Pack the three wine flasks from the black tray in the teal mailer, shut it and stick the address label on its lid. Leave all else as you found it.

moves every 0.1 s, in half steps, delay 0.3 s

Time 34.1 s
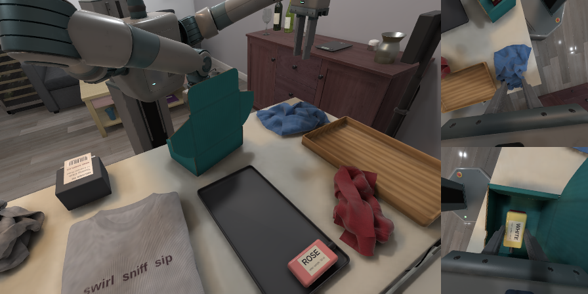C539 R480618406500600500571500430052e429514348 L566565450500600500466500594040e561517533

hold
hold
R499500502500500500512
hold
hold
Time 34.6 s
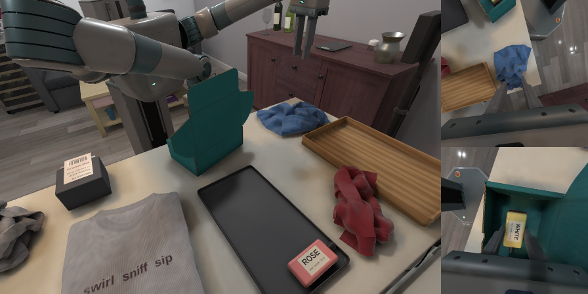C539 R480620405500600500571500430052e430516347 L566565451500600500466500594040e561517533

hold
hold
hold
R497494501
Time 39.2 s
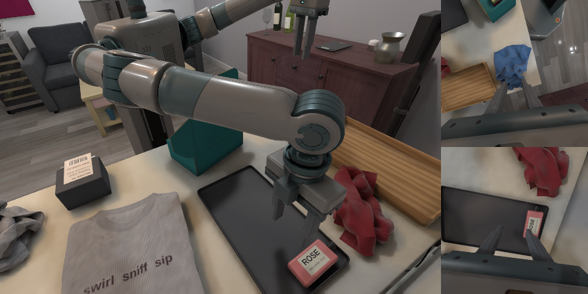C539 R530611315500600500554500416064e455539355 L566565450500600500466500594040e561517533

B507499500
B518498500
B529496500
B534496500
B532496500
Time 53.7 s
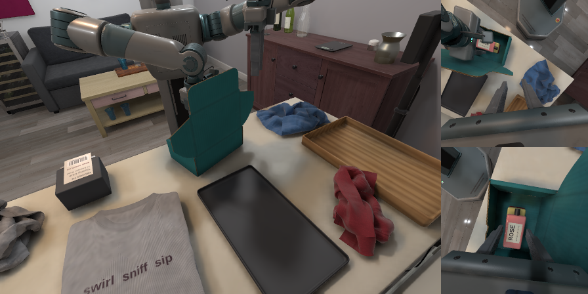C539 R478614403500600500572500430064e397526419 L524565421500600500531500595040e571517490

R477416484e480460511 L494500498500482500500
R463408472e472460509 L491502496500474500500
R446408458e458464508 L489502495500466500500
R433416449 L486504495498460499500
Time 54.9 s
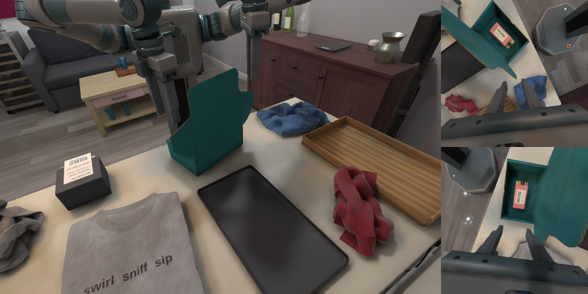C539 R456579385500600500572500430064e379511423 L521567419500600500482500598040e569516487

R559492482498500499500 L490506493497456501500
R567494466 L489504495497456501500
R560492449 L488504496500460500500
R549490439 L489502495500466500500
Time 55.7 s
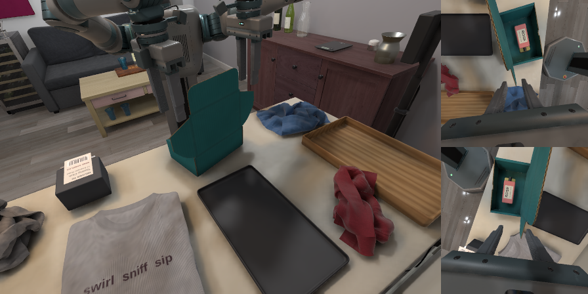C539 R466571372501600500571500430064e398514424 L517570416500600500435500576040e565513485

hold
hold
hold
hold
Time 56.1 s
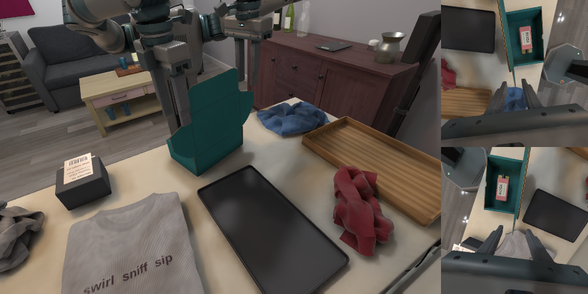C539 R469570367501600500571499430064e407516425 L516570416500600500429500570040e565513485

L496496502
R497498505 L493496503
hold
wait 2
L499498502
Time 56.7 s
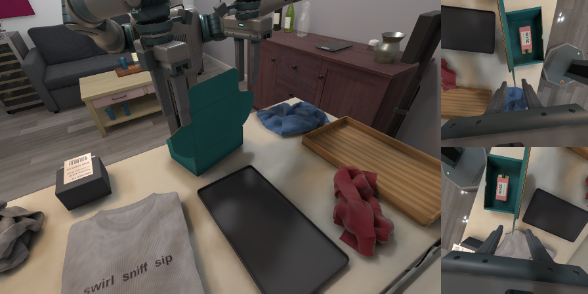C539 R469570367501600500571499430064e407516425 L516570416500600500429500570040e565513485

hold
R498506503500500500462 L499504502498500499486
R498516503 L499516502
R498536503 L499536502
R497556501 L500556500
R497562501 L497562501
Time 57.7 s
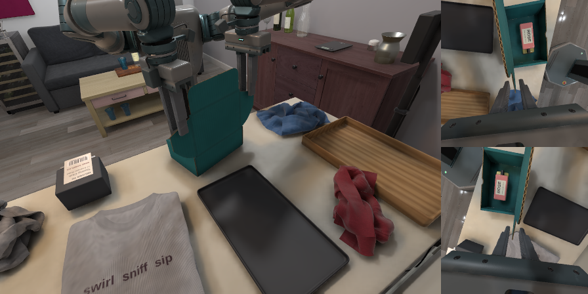C539 R469580367501600500571499430026e404520423 L516580416501600499429501570026e567517484

hold
hold
hold
hold
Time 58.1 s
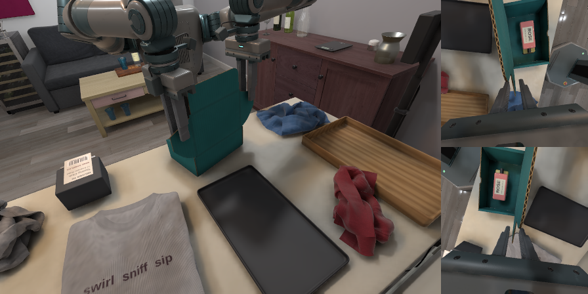C539 R469584367501600500571499430026e403521423 L516583416501600499429501570026e567520484

R498498503500500500494 L499498502500500500494
hold
R498500503500500500494 L499500502500500500494
hold
R498498503500500500496 L496498502500500500495
hold
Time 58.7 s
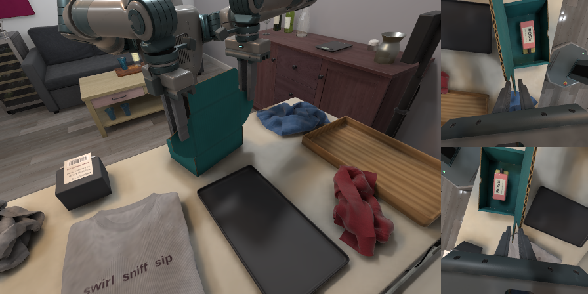C539 R469584367501600500571499430020e403521423 L516584416501600499429501570020e567520484

R498498503498500499497 L496496502500500500497
L499498502
R497498501500500500497 L499498502500500500497
hold
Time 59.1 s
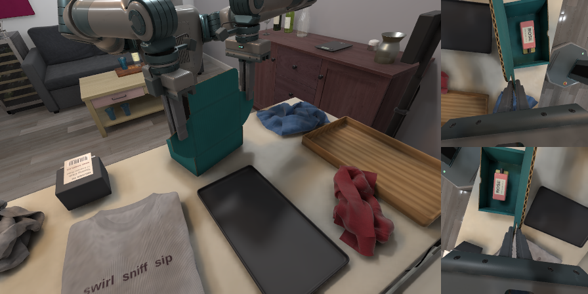C539 R469584367500600500571500430009e403521423 L516584416500600499429501570008e567520484

hold
R496498502498502499504 L497498501498500499504
R495500504498506499500 L496498502498494499500e495494497
R494500505498514499500 L494498505498486499500
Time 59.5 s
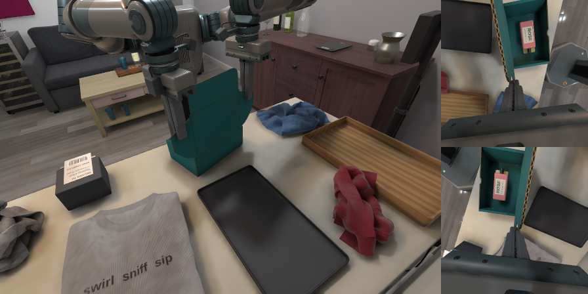C539 R469584367500600500572500430002e404521423 L516584416500600500429500570002e567520484

R492500509500526500500 L491498506500474500500
R490500510500536500500 L489498509500464500500
R488500514500542500500 L486498510500458500500
R490500515500544500500 L483498510500454500500
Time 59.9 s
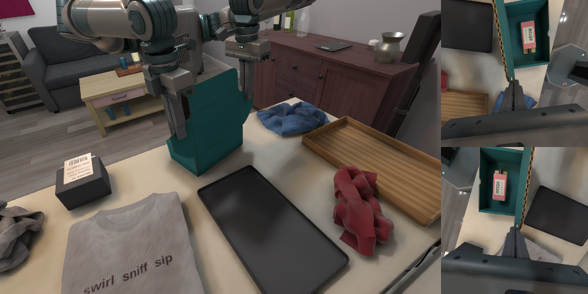C539 R469584367501600499569499428002e402520422 L516584416501600499427501568002e567519484

R490500515500546500500 L484498509500454500500
R491500516502546501500 L483498507500454500500
R492500519500546500500 L483498507500454500500
R492500519499546497500 L481498506498454499500e488484496
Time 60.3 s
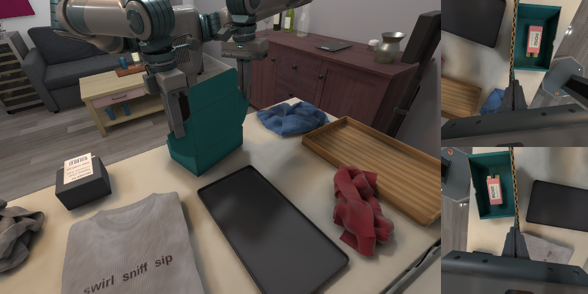C539 R467584369501600499550499414002e399519422 L514584417501600499413501549002e567517484

R491500520498546496500 L480500508497456498500
R490502522496546495500 L477500508493456495500
R491502523496544492500 L477502508493456495500
R491502523496544492500 L475502507492456494500
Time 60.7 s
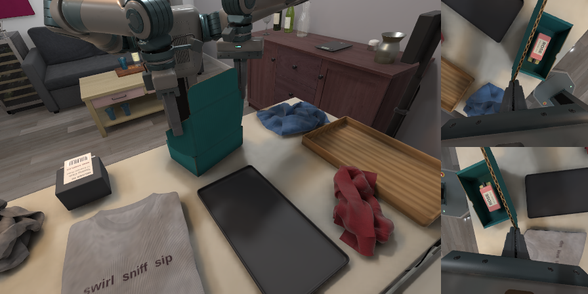C539 R466584372501600499524498403002e395516422 L512584418501600499402502522002e566515484

R493502524497544491500 L477502506491456496500
R494504523497544491500 L478502504491456496500
R497504522497544491500e478482507 L479502502490456498500
R497504522498544489500e480480508 L477502501490456498500
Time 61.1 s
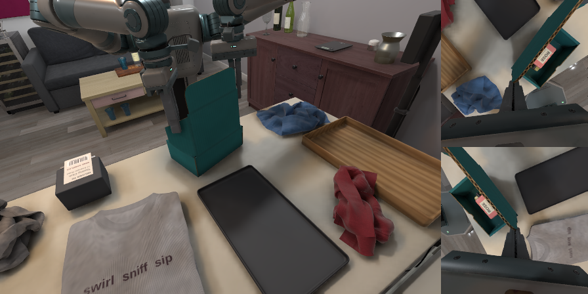C539 R465584375505600495497495400002e388513423 L508584419505600495400505495002e563512484

R498504523498544489500 L477504501490456498500
R500504522498544489500 L478504500488456499500e475480490
R501504520499544487500 L478504500488456499500
R502504521501544488500 L480504498488456499500
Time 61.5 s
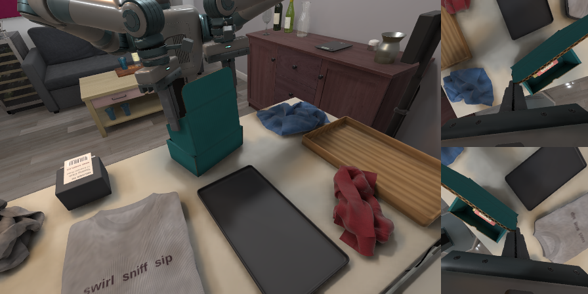C539 R464585379509599490469494405002e382509424 L504585420509599491406506468002e560509483

R502506521500542486500 L480504498486458500500
R502506521499540484500 L480506498484460499500
R495510521492534480500 L479510502479466492500
R490518522484522474500 L476516510474478485500
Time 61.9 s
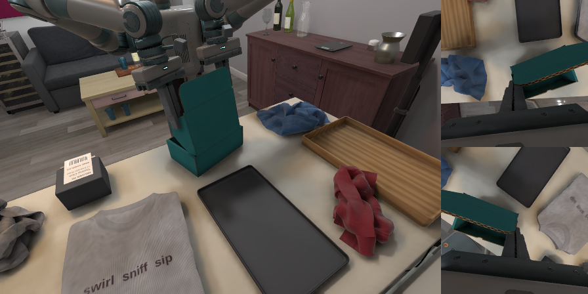C539 R464586382514598486444496417002e378505426 L501586420514598486418504443002e556504482

R482524522476512471500 L476522517471490475500
R478528521473504469500 L476526520469498471500
R478530521472500471500e428520499 L476528520469500471500
R481532521472500471500e424550486 L480530518470500469500
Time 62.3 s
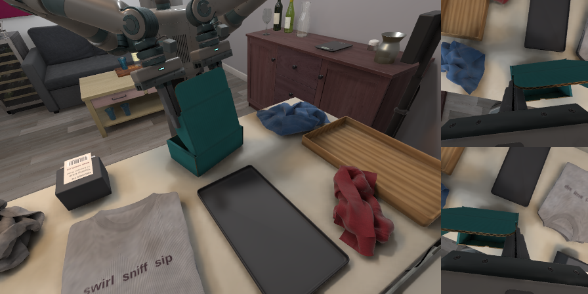C539 R464588385522595477427501431002e371501428 L498588420522595478433499426002e551501480

R484532520475500473500e426584473 L483528517471500472500
R489530516479500478500e433594470 L485526514475500476500
R492522512486500485500e454576478 L490518510483502483500
R497512508493500493500 L494510505490502490500
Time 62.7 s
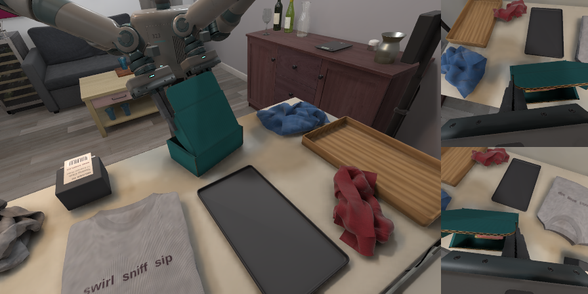C539 R461593389540582460427502432002e357502429 L494593423540583461433497426002e537496474

L498502503
hold
hold
L499498502500500500540
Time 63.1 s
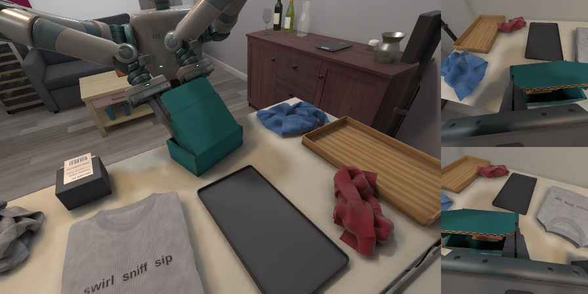C539 R459597390551571451427504431002e347516425 L492597425550572452433496426002e526497468

L496498502500498500540
L496498502500498500540
L498496503500500500540
L495490507500500500540
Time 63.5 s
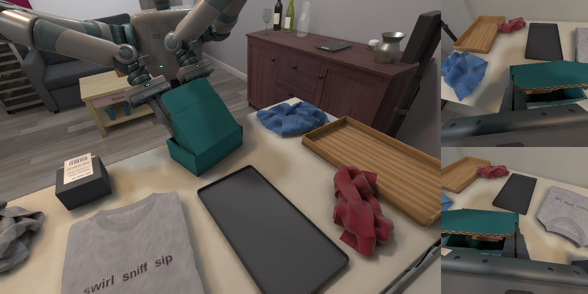C539 R459597390550571451427504432002e347517425 L492597425550572451433496426002e525497468

L493482514500500500540e491486506
L486472527502502501540e491476513
L489464541503502502540
L507468561513506506515
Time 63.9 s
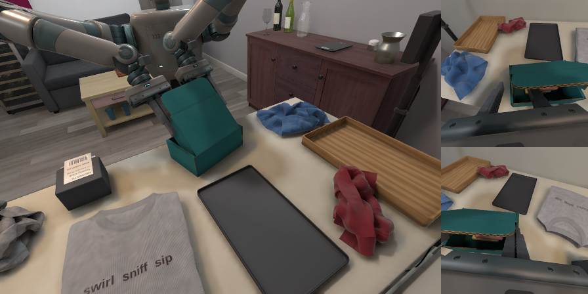C539 R459597391550571451427504431002e347517425 L491597425550572452433496425075e524497468

L530478579520508509500
L556490595529510515500
L571496598532512517500e646504584
L578496576530516523500e663520606
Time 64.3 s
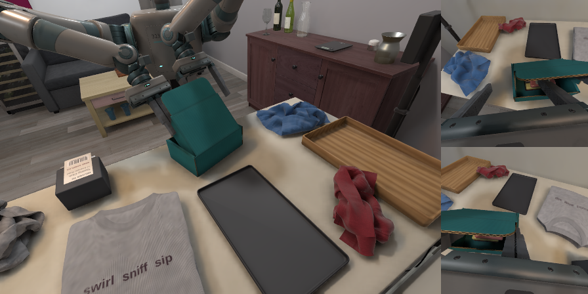C539 R459597391550571451427504431002e347516425 L489591431548574453432497426128e525492472

L576492548525520527500e667536618
L572484509517524531500
L571476479513526534500
R500502500500500500500 L567472459509526536500
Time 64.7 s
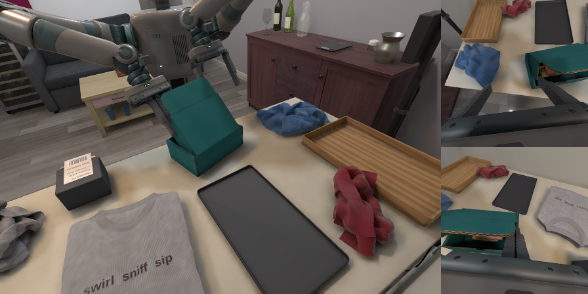C539 R459597391550571451427504431002e347517425 L500590447537586464427503432128e548491486

R500506500498500499500 L566470453507526536500
R499510502495498497500 L560470449504526537500
R497512501492498494500 L548474445503526534500
R496516502490498490500 L518486432502524528500e520544502
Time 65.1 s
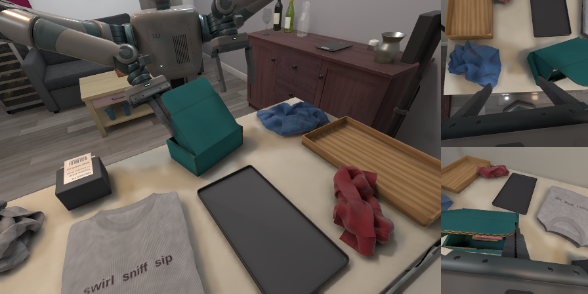C539 R459597391550571451427504432002e347517425 L513587445513594469417493444128e575503508

R494516501490498490500 L484498418501520523500e494524459
R494518501491500489500 L450508404497518518500e471512422
R494516501491500489500 L430516398497516515500e458510403
R494516501491500489500 L420520394496516512500
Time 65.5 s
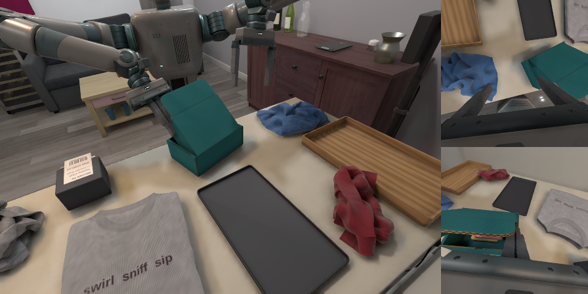C539 R459598391554566447428504431002e344523424 L522583435487595472413475457128e586515518

R494516501491500492500 L417522391496514512500
R494512501493500493500 L417522391496514512500
R494508501 L418524394496514512500
R497506501498500499500 L422528405496514512500
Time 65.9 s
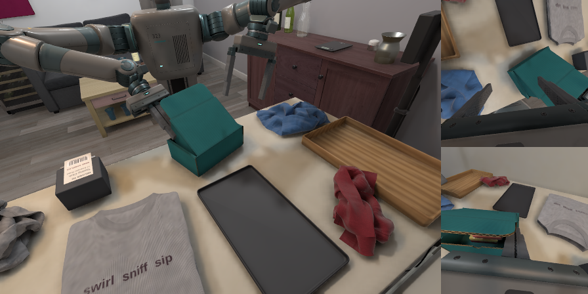C539 R459601392559557443428504430002e340533423 L512585417474593473412466466128e580517503

L431532421496512512500
R497502501 L443542446496510509500
L454552468497508508500
L461556485497508508500
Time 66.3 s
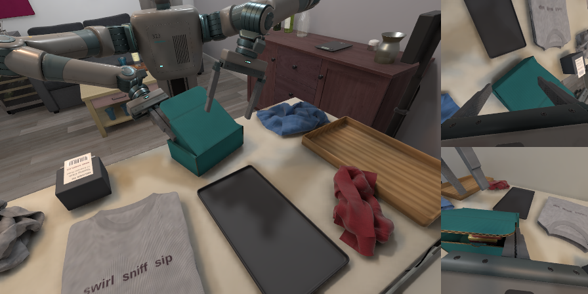C539 R458603392561552441429504430002e338539422 L498590398465590475412459475128e570523485

L467554492497508508500
L476544496
L482530497498504503500
L490514500
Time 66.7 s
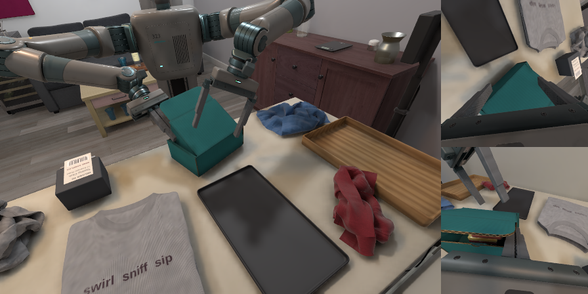C539 R458603392562552441429504430002e337540422 L489598390459588477413454480128e565531477

hold
hold
hold
R500502500502502501540
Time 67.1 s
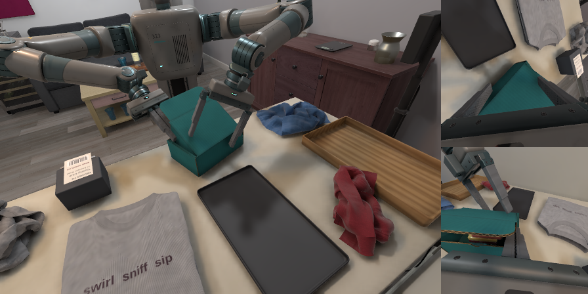C539 R458603392562552441429504430002e337540422 L486605389456587477414452484128e564536475

R502502501502502501540
R502500501502500501540e508490498
R500496500502500501524e506486499 Le493498495
R494492505504500505500
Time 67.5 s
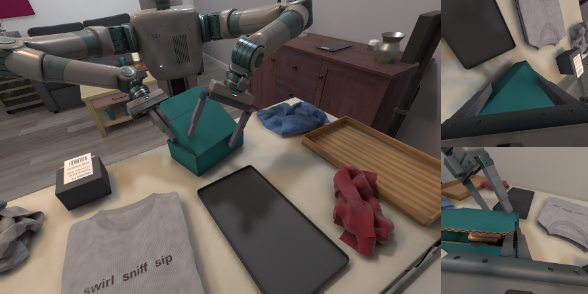C539 R458603392561552441429504430023e337540422 L486605389456587477414452484128e564536475

R488492514510500510500
R478484524517500517500
R470478533523500523500
R464472541527500528500
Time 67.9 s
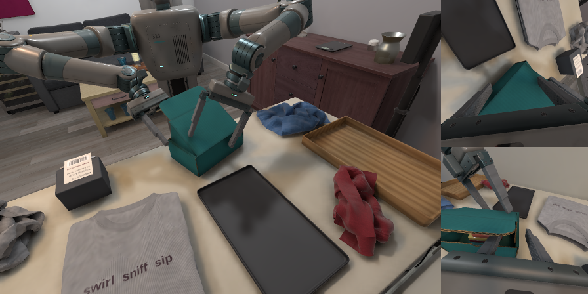C539 R458603392560554441428504430062e338538422 L486605389456587477414451484128e564535475

R463470547529500532500e525376534
R468464553529498532500e534374538
R474460562528496534500e542380541
R481458570528496534500e546394539
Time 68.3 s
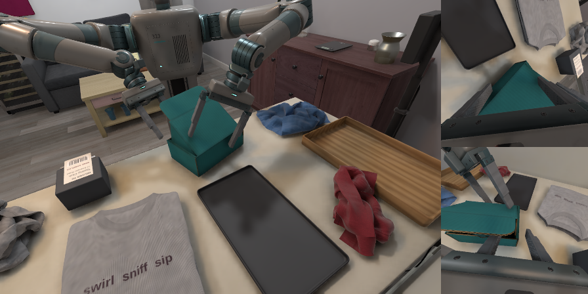C539 R453599398552569450428504431062e339524425 L486605389456587477414451484128e564535475

R486452576528496534500e550410537
R497440578529496532500e553422532
R507428578527496531500
R522422566527498528500
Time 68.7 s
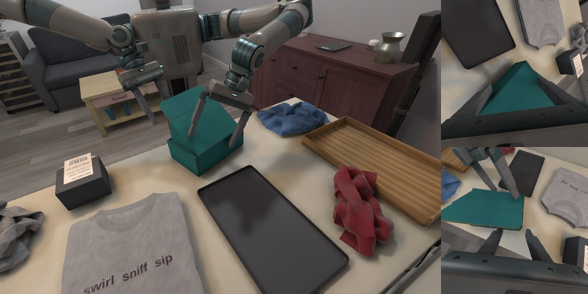C539 R448593408537586464429501430062e345502433 L486605389456587477414451484128e564535475

R535422551525498524500
R549428524522500520500
R557438503517500517500
R552454492514500512500
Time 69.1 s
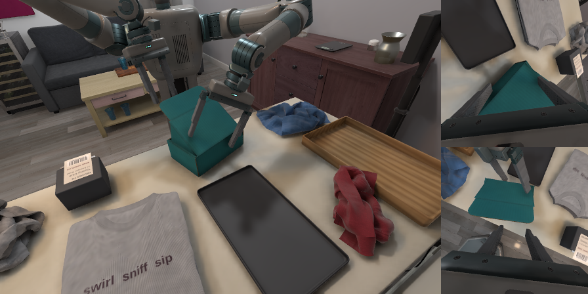C539 R450580420521595479430499428062e354489439 L486605389456587477414451484128e564535475

R539468493509500508500
R521482495
hold
hold
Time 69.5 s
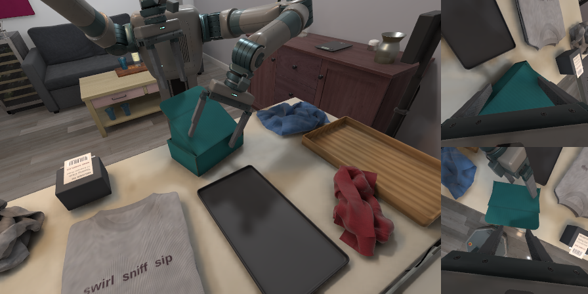C539 R459570421511599489430500428062e368486438 L486605389455586477414451484128e564535475

hold
hold
hold
hold
hold
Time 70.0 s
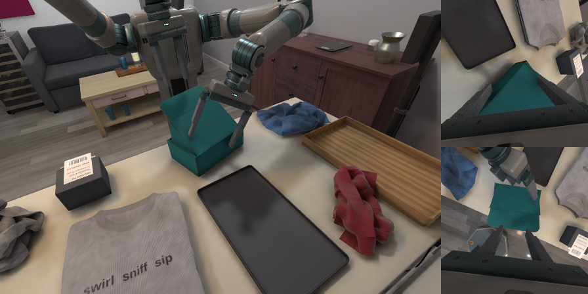C539 R461569421510599490430500428062e372486438 L486605389455587477414451484128e564535475

hold
R498508499
R498522499
R498544499e508516488
R496560502 L498498503501500498500
R489574512 L493498507505506489500
R480580522 L488498514509512477500
R472586527 L483504515510516468500
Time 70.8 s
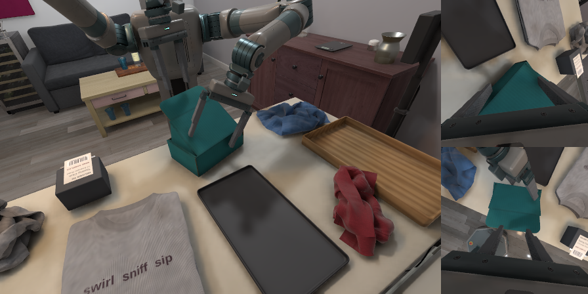C539 R461572420510599490430500428062e372487437 L486605389455586477414451484128e564535475

R471592524 L485510511510516465500
R476594520e504532476 L489516509511516466500
R481592516e512532476 L492518509510516468500
R489582512e519534476 L493514507507512476500
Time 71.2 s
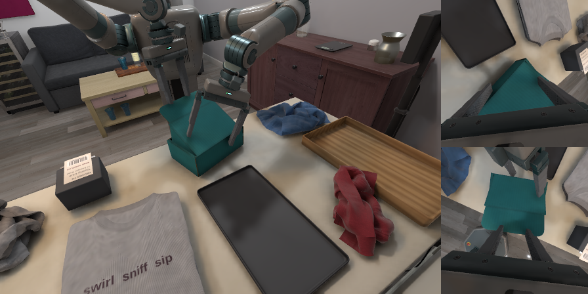C539 R459586423510599490430500428062e372491434 L485605391464592483409461486128e558531471

R495572507e520536478 L495508507504508483500
R502562501500498500500e522536479
R508558496e525536478
R510550492
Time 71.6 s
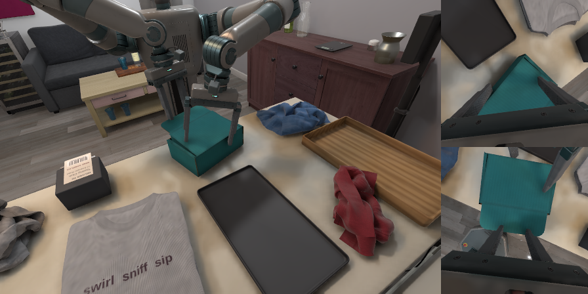C539 R455603426510599490430500428062e373496431 L483608392480598491402479493128e548527465

R511548491
R510546492 L499500502
R509544494
R504542498
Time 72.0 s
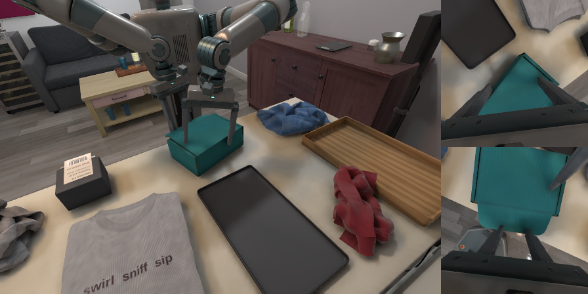C539 R456613425510599490431500428062e377501428 L483608392483598492402483495128e545526463

R503546499
R503546499
R505532496
R506504495
